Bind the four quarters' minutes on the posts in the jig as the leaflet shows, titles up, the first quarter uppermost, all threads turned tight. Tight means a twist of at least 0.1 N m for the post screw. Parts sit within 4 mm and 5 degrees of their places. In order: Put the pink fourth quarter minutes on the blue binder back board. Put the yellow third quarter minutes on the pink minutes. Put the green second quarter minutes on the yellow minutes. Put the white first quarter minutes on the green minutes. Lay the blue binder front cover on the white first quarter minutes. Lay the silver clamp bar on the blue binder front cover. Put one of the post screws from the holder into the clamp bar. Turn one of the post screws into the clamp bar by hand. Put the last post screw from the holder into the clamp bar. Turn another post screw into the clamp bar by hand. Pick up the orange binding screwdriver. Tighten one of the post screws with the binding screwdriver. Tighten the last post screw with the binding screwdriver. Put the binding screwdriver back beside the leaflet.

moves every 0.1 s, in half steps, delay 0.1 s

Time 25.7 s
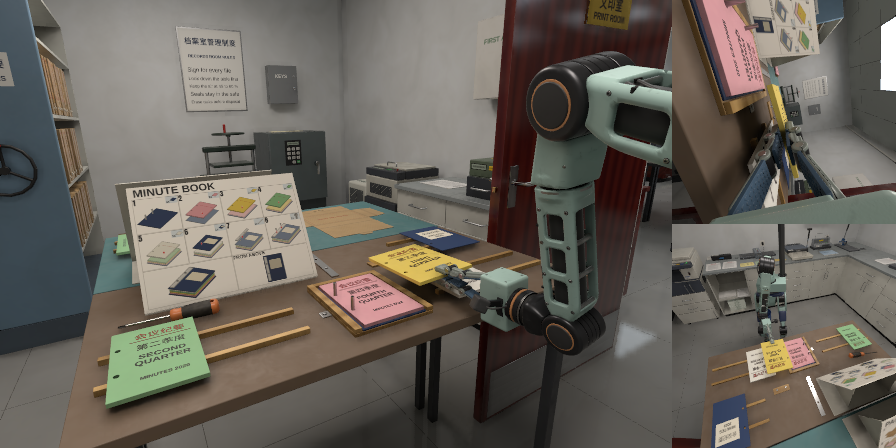C516 R555585444453503588492400499007e574497373

R412500451506496501500e451506483
R412500451506496499500e448508479
R414502448504496499500e452504478
R426500456e461502480
R441500469504498501500
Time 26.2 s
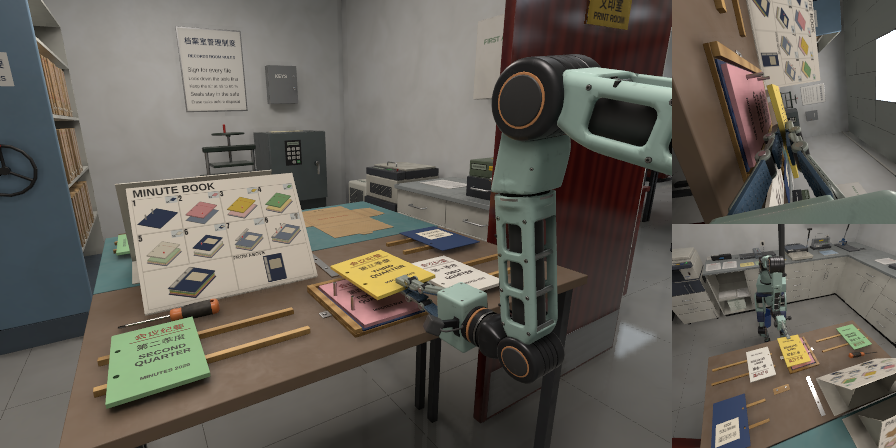C516 R531586431451501587491401496007e561497367

R467498483
R490500492502498500500
hold
hold
R502506500502500501500
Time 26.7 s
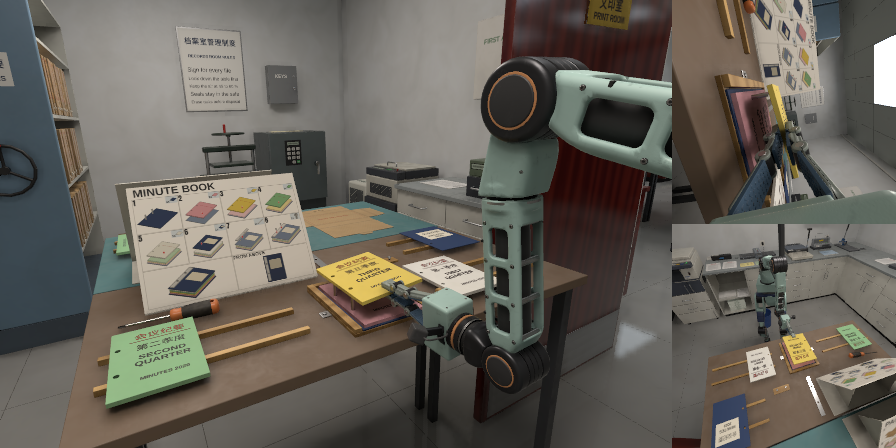C516 R525586427450500587491401494007e557498365

R503512495
R501514496
R500510500
R502506501
R504502501500502500500
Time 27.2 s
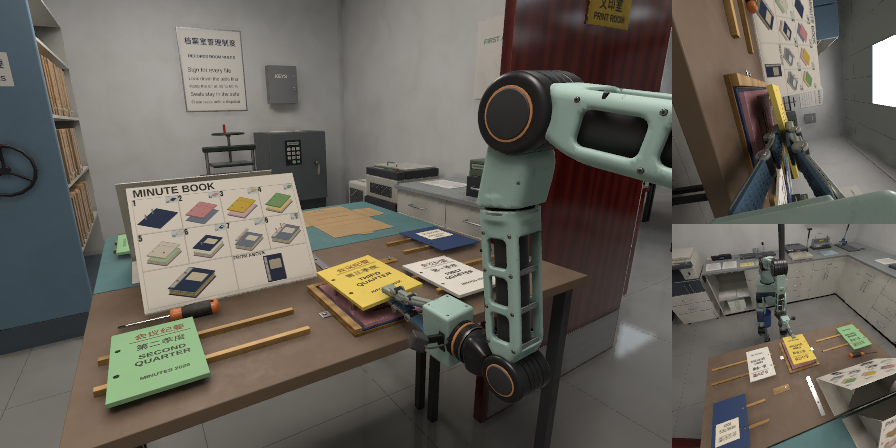C516 R525588427450498587491401493007e556501366

R504500501
R504500501
R503500503
R501500504
R499500504
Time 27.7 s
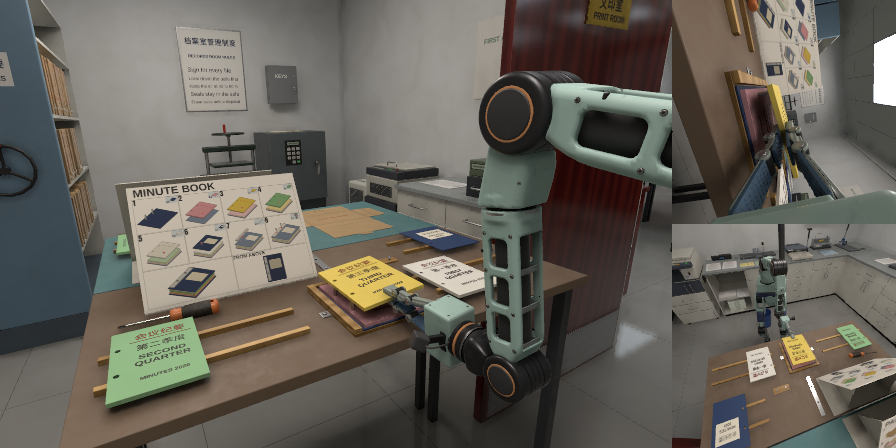C516 R526589427451499587491401494007e557501366

R499500502
R498502500
R498504499
hold
R500500498
